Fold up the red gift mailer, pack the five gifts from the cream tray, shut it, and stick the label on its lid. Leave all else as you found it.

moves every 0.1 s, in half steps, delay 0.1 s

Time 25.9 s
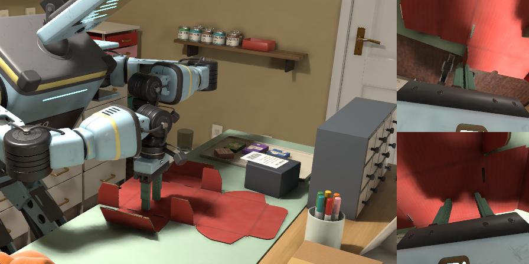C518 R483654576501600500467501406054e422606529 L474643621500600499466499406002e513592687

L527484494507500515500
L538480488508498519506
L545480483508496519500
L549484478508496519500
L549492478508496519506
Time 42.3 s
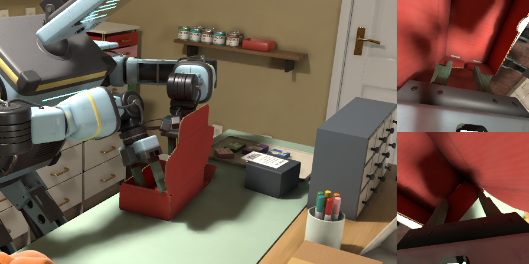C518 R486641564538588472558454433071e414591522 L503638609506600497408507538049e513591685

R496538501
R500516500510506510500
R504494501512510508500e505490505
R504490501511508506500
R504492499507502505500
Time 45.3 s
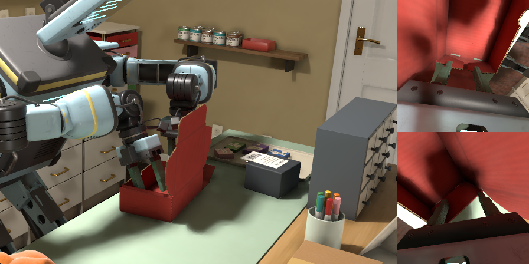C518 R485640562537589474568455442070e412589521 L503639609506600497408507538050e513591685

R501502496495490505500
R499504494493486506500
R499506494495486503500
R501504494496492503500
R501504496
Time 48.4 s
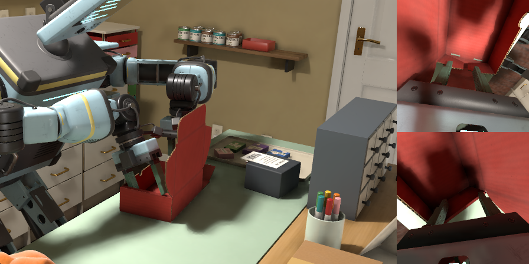C518 R484642561540588473576452457071e410590519 L503639609507600498407507536049e513591684

R507482503511514504489 L497522495
R513482526510490510500e515484511 L497502496
R514502548510460520489 L496480503500498502460
R503544542528458535500 L492464522498482502460
R491574524544474546500 L486464542497464505460
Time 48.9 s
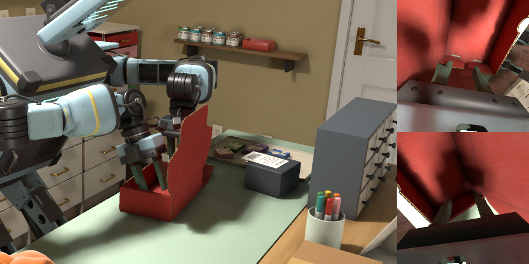C518 R486640566534592482583461460050e413588521 L502637608505600498406506534042e513590684

R491570508533488532500 L494480550497452507473
R496554503515496511500 L503492553496446509500
R498528502502500502500 L505496556496444509500
L507498556498444509500e499498566
L510502551498444509500
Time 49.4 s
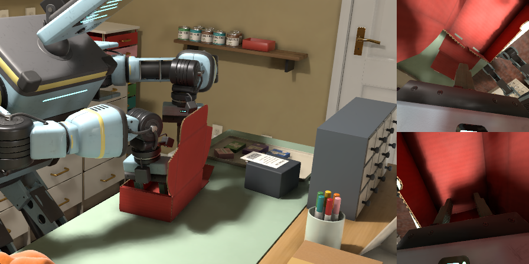C518 R485653569514599506593489466050e414598522 L501631621501600496400500491000e513589698

L512502547496444509500
L515506542496446509500
L520510539496446511500
L523512534494444511500
L523512532494446511500
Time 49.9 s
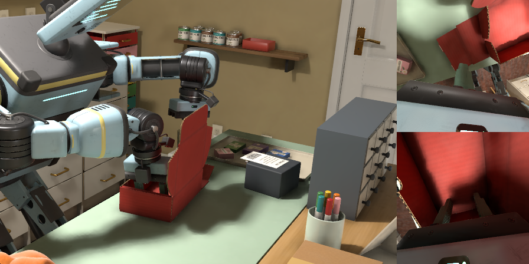C518 R485653569513599506594490466050e414597522 L504632633496599491419491442000e512591714

L523514532496446511500e486506552
L525518532494446509500e483504548
L526530527494452509500
L527544523492462510500
L521550512493478507500
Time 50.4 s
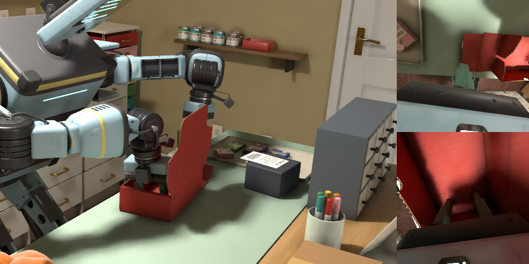C518 R485653569513599506594490466050e414597522 L511637642493598482457480412000e508594728

L513544503496492503500
L506526499
L504510499
hold
hold
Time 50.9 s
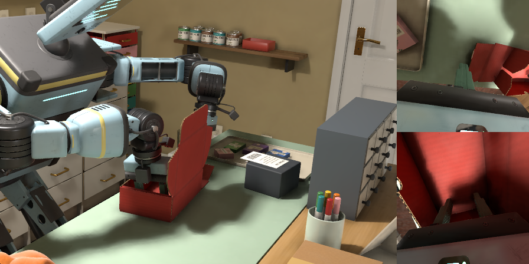C518 R485653569513599506594490466050e414597522 L514646644492597478467476409000e506598731

L500500500498500500500
hold
L500512498498500500500
L497532496494500501500
L497538495493498504500
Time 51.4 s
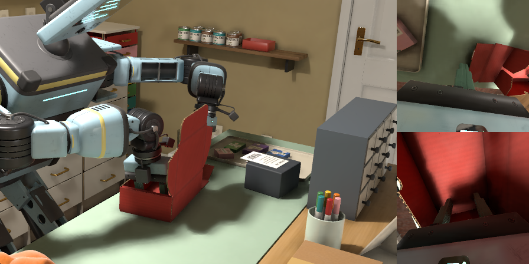C518 R485653569513599506594490466050e414597522 L514647643492597476467475409000e506598732

L496526493493498504500
L498510488491500504500
L494502483489500504500
L494494479487500505500
L493482475483500506500
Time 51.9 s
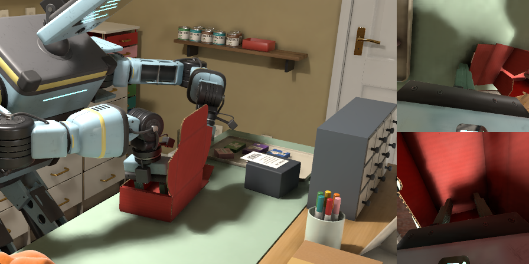C518 R485653569513599506594490466050e414597522 L512652640488594467469465411000e505602734

L490482469485500505500
L486496460491500504500e509496484
L486504460e513498473
L491500467500500500500
L492494473
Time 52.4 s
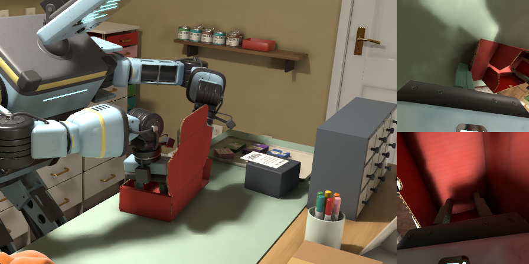C518 R485653569513599506594490466050e414597522 L509648633486590459470457415000e506601732

L493482477
L492472473
L488458462
R500518502 L485458454500502500520
L486468460
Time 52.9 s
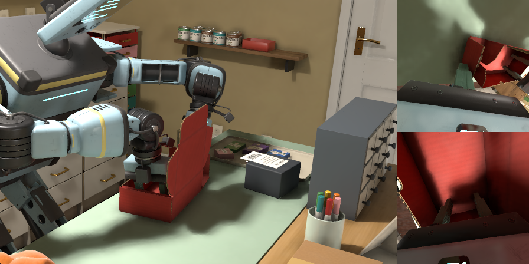C518 R485653569513599506594490466050e414597522 L507640626486591460470458414000e509599725

L487480464498500500528
L487492464
L483500455500500498500
L479504445501500494500e512490447
L477506446502500491497
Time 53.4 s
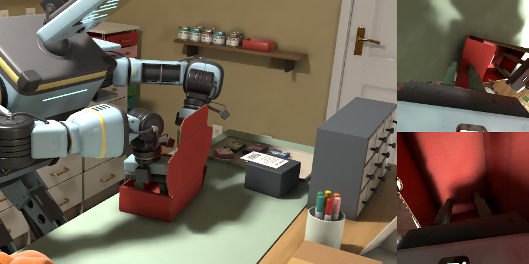C518 R485653569513599506594490466050e414597522 L503637616487591460469458415030e512598715

L478508453506500489500
L485516468515500485497
L491528487529498480500
L496536501534498479497
L499536504532496479500
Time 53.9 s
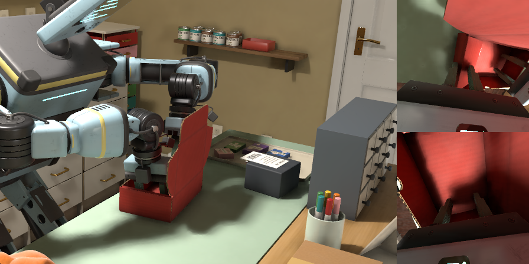C518 R485653569513599506594490466050e414597522 L499639607501596473466475409022e514594699

L500530502525496485500
L502516502513498491500
hold
L502506502502500500497
L502506502502500500496
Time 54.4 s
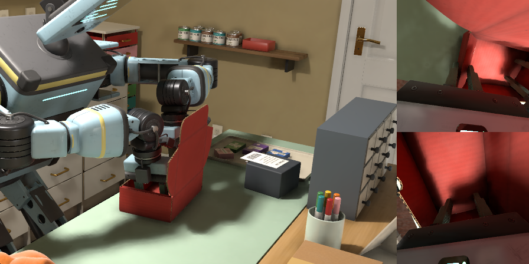C518 R485653569513599506594490466050e414597522 L499643608510599486466491406021e513591689

L505504503503510495529
L512498510506534478500e498478498
L519492512511558463540
L520484508516568458532
L518480500520568459500
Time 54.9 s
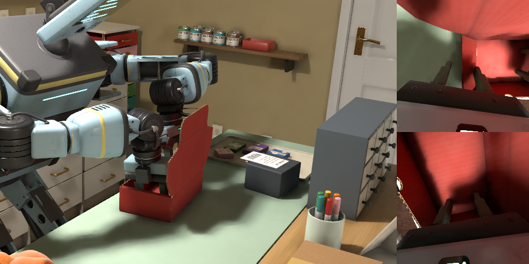C518 R485653569513599506594490466050e414597522 L501642609525596487440505420059e513588689

L514480489525566464500
L509486482531564471500e488464462
L506492480535556481500
L507498482534544487500
L507508486525526493500
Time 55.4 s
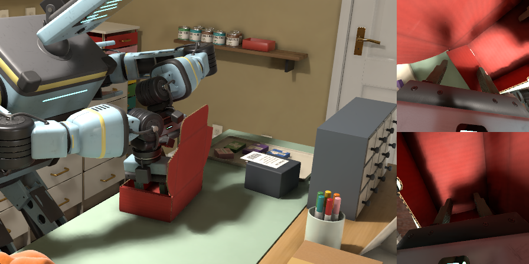C518 R485653569513599506594490466050e415598522 L504638605543590491413539471070e511580681

L505518493516512497500
L500526498510508498500
L496532499508510498500
L494540501508514500500
L492548502509516504500
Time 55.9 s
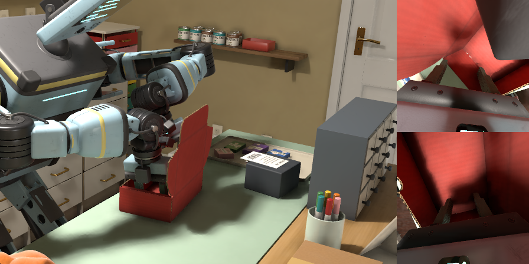C518 R485653569513599506594490466050e415598522 L504640604547588497413546486071e509579675

L492548502506512509500
L494540501503504514500
L498522500501498516507
L500506500499494516500
L500494500
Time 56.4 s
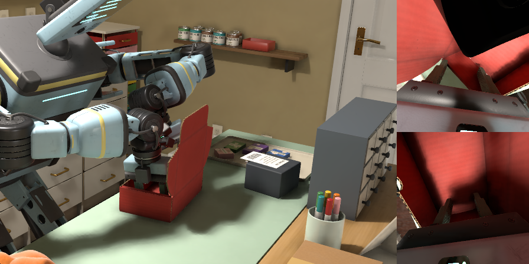C518 R485653569513599506594490466050e414598522 L504640604549587496413548493071e509579674

L500490500499498506514
hold
L502498500500500502486
hold
L502502500
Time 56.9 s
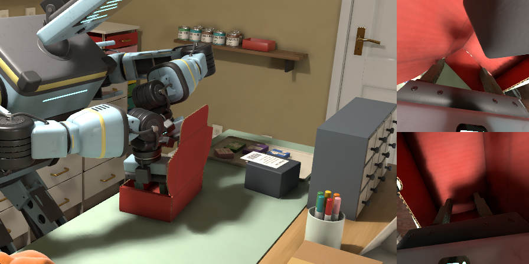C518 R485653569513599506594490466050e414598522 L504639604545589497411545492083e509579675

hold
hold
L501502506506510499500e499488504
L500502510510520498500
L500502510510522500500
L502502508510520500500
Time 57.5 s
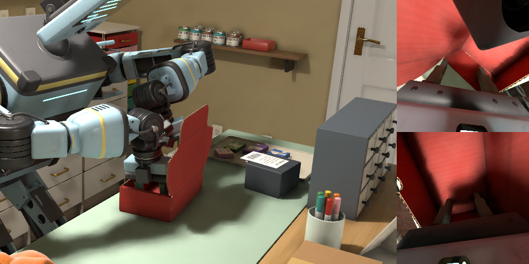C518 R485653569513599506594490466050e414597522 L503639605545589496411545500070e509577676

L503502505508514498500
L503504505506508499500
R500518500500500498500 L503504505
hold
hold
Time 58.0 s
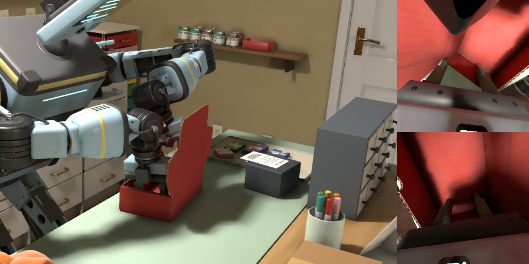C518 R485653569513599507594490466050e414598522 L503639605545589496411545512070e509577677

hold
hold
L505508505504504499500
L507512505
L505518505504504499500
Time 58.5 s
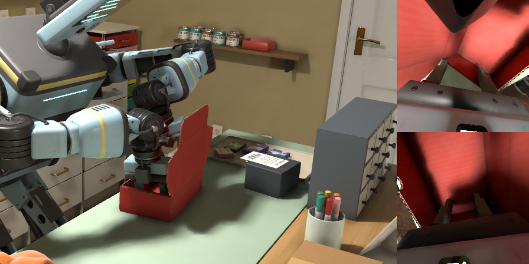C518 R485653569513599507594490466050e414598522 L503639605545589496412545512070e509577677

R500518500 L505520505504504499500
L503522505
L503526505504502501500
L502528508
L502530508505502503500
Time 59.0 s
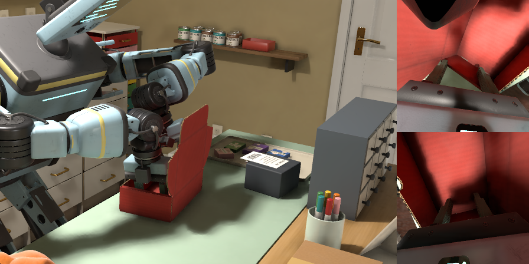C518 R485653569513599507594490466050e414598522 L503640605546589495413546515070e509578677

L502530508
hold
hold
hold
L501504504502490508500
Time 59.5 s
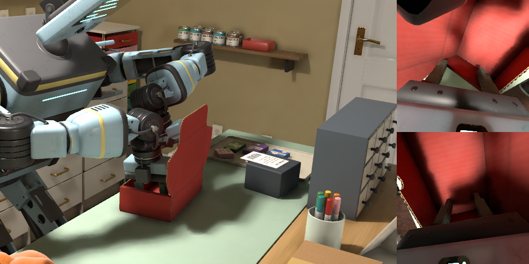C518 R485653569513599507594490466050e414598522 L503641605548588494414548515071e509578677

R500510500498500498505 L498478498497482513484
R496466499491502496500e495472497 L481454486496490529500
R487416498486504493490e493440497 L467438478495498546500
R484382491485504489500 L476448513495488546500
R480388480 L500466559495468538500
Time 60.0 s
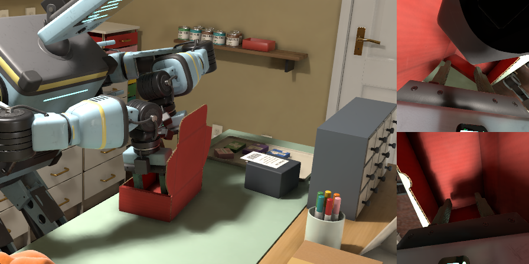C518 R484644569515599501593486466048e414591522 L500633603530595495405531508055e509577678

R471422449511500502500 L521484585497454527500e512502589
R460452416531496510500 L531492594498448521503
R460468396543496510500 L538498584498444513500
R471466398546496507500 L543504573500442508500
R499466404547496499500e460516482 L550510563499442506500
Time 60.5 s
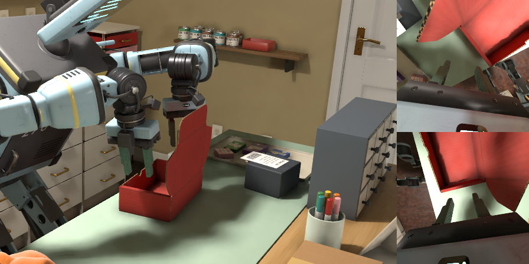C518 R476625553513598516594493465044e399587514 L504627623508600497406507468058e512578700

R525466413543498491500 L552510557499442504500
R529474433533500489500 L552510555500442500500
R521484455521500492500 L552510553500442500500
R512492479509500496500 L552510553500444502500e490504543
R505498495 L552510553500444502500
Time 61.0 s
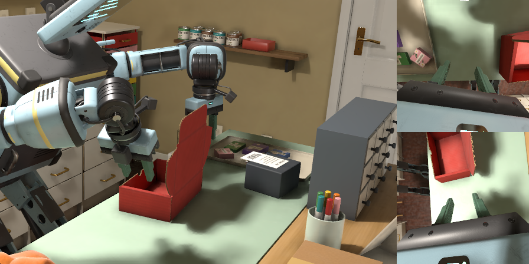C518 R479617532518586549594500466044e396591512 L518630639506600499436503423058e510581716

R500500500500500500500 L552510553498444500500
L552510553498444500500
R500502500 L552510553498442500500
L551510551500442500500
L551510551500444502500e489502527
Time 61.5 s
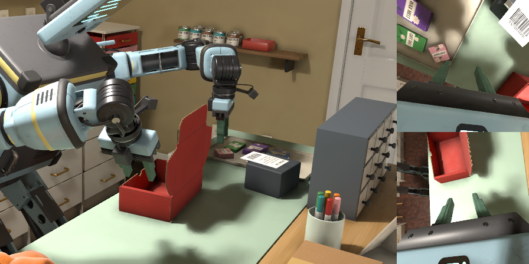C518 R480616532518585550594500466044e396591512 L532633654504600500485501401058e507584726

L551510551498444502500
L552508553498442500500
L552510553500442500500
L552510553500444500500
L551510551498444500500
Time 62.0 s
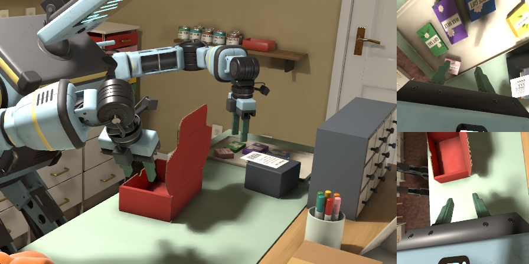C518 R480616532518585550594500466044e397591512 L546635668502600501538500407058e505586732

L551510551498442500500
L549510551498444500500e499502504
L544508544500452500500e498498502
L536506536500460500500e500500500
L520504520500478500500e502500498
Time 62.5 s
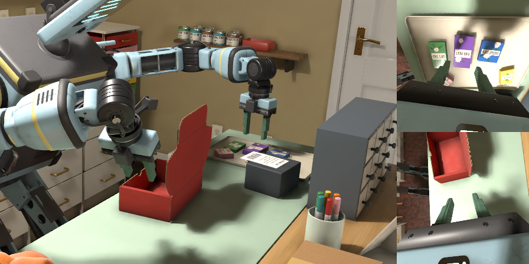C518 R480616532518585550594500466044e397591512 L559638681500600500579500438058e504587735

L507502507500492500500
hold
hold
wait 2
R498500500 L498500500
R496498501 L498498500
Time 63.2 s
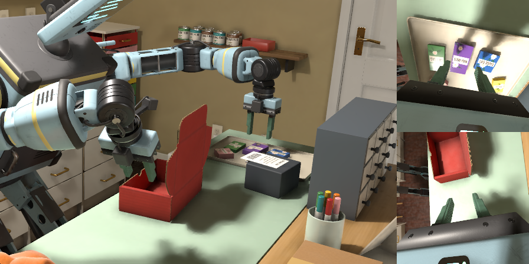C518 R480616532518585550594500466044e397591512 L562638684500600500585500447058e504587735

R498498500 L498498500
hold
hold
hold
L496530501500502500503
L493556504
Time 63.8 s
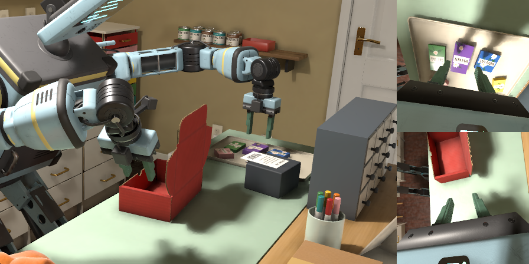C518 R480616532518585550594500466044e396591512 L561638684500600500585500447058e504587735

L495558505500502500500
L498544502
L500530500
L500520500500500500475
L500512500
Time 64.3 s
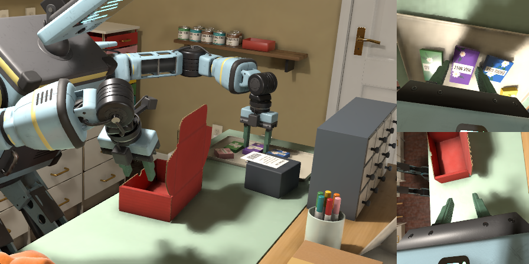C518 R480616532518585550594500466044e396591512 L560650684500600500584500445061e504591736

hold
hold
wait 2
L500496500
L500480500
L499458496
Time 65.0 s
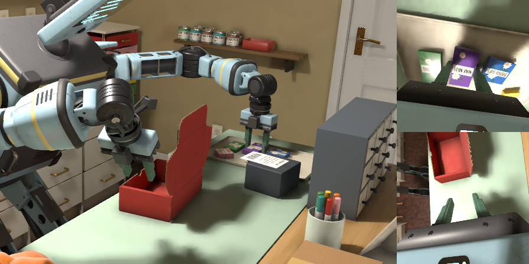C518 R480616532518585550594500466044e396591512 L560651685500600500584500445049e504592736

L487434484500508500500e500474498
L471420467500518500500e499468494
L448440445500532500500e502478491
L426472425500544502500e505490487
L417486415500550502500e508490480
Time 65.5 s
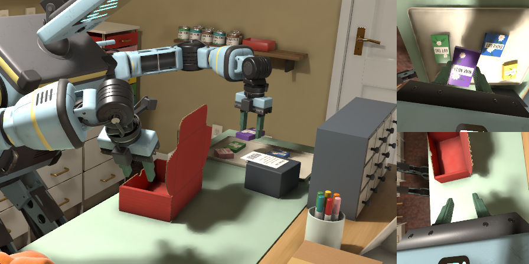C518 R480616532518585550594500466044e396591512 L552636676500600500573500432049e504586735

L417488413500550502500e512488471
L417490415500548502500e515486462
L415490415498550500500
L417490415498550500500
L417488415500550502500
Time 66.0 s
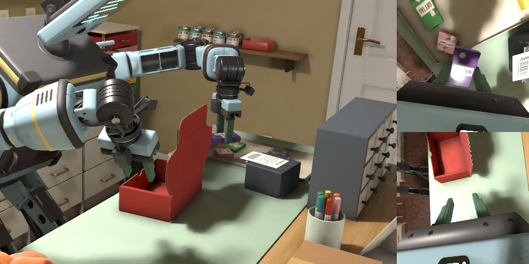C518 R480616532518585550594500466044e396591512 L529633652501600500534500406049e507583727

L415490415500548502500e517484433
L417490413498548500500e513478426
L423492412500546500500
L430494406500544500500
L444498397498534502500
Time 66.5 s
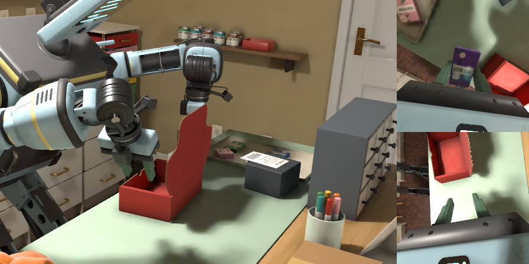C518 R480616532518585550594500466044e396591512 L508630629500600501490501401049e511579707

L459500390498524502500e495492387
L469504386500520500500
L474504391500516498500
L480504410498512498500
L487504435498510500500
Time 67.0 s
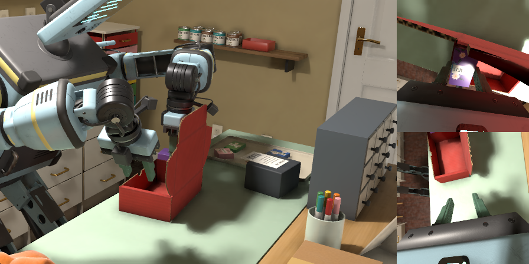C518 R480616532518585550594500466044e396591512 L498631599500600501469501405049e510578677

L495502466
hold
hold
hold
L500538502e504514501
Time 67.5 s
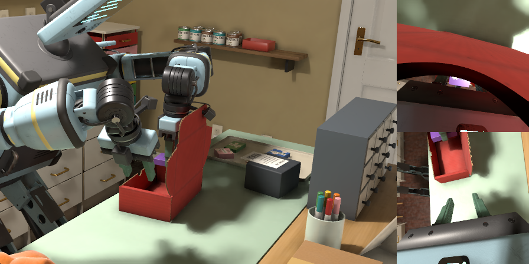C518 R480616532518585550594500466044e396591512 L497631593500600500466500406049e507579669

L500576502e506532501
L500588502e506538501
L500576502
L500552500
L498536502500500500514
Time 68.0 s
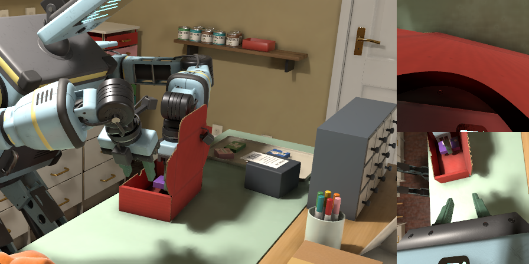C518 R480616532518585550594500466044e396591512 L497647593500600500466500406049e508587669

L500516500500500498512
L500506500
hold
L500490500
L498446500
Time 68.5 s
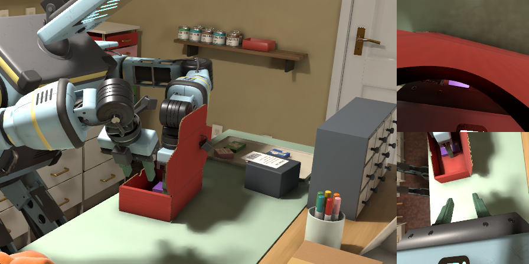C518 R480616532518585550594500466044e396591512 L497652593500600500466500406061e509589669

L497402507
Re500502500 L502398532500496500500e503446536
L513424565500490502505e510456561
L523456595500484502500e517474593
L529484614500480500500e517490613
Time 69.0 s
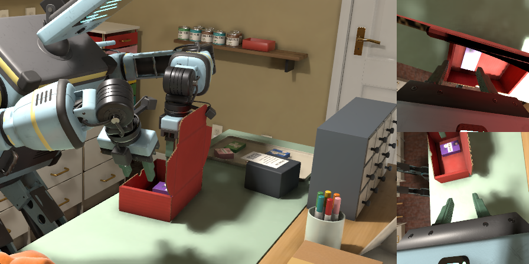C518 R480616532518585550594500466044e396591512 L498633600500600500469500405065e509579676

L537500621500472500500
L545504619500464502500
L554508616502454502500
L562512612502448500500e486514611
L565514609502444500500e478510604
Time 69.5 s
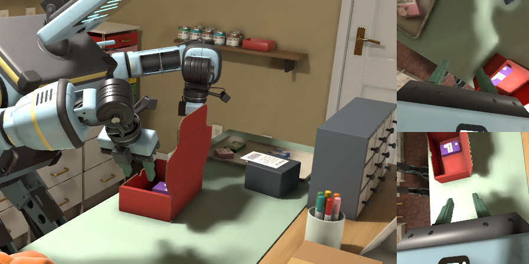C518 R480616532518585550594500466044e396591512 L510632635500600500503500400066e511580708

L565514607502440500500
L565514609502440500500
L567516607500442500500
L567514607500442500500
L567514607502440500500
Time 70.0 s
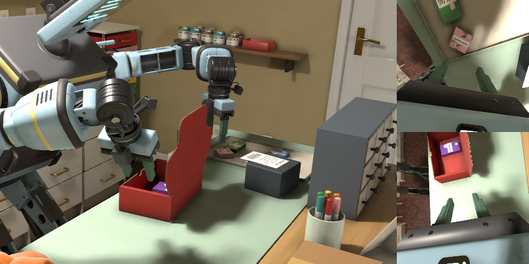C518 R480616532518585550594500466044e396591512 L528636664500600499555500417066e504585734

L564514603502442500500e465512556
L561512598500446500500e468508545
L548508576500460500500
L531508553502472500500
L515504525502486498500
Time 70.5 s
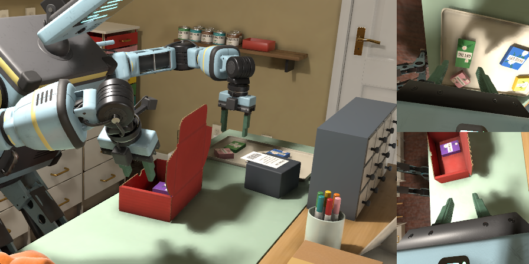C518 R480616532518585550594500466044e396591512 L542639687499600499585500448066e496589748

hold
hold
L500500500500500500500
L502506500500500500503
L502536500
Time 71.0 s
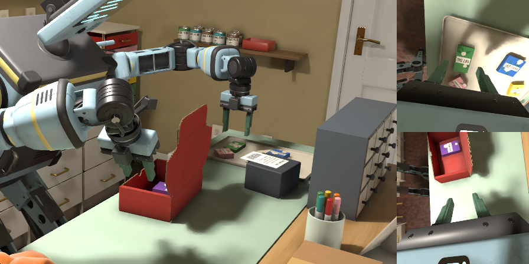C518 R480616532518585550594500466044e396591512 L544639691500600500589500454066e495590749

L502564498
L500562500
L500540500500502500462
L500518500
hold
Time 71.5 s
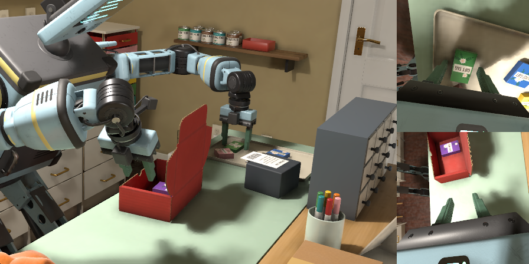C518 R480616532518585550594500466044e396591512 L544651690500600500588500453062e495593749

L500500500
hold
hold
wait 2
L500496500
L500480500
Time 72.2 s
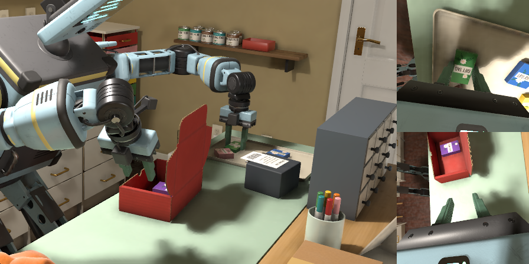C518 R480616532518585550594500466044e396591512 L544652690500600500588500453043e495593749

L497460496
L488434482500510500500
L476420460500522500500e509472482
L457440431500538500500e520470469
L445470411500550502500
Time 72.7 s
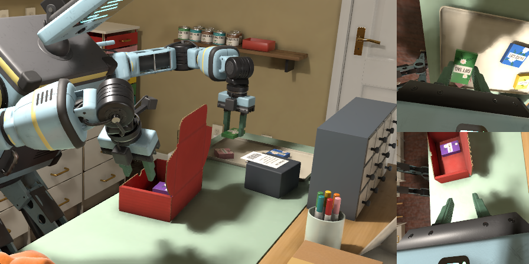C518 R480616532518585550594500466044e396591512 L540637685501600500582499443043e496589748

L437488401500556502500
L436490399500558500500
L436490399500558500500e533480434
L436490399498558500500e532478426
L436490399498558502500e530480418
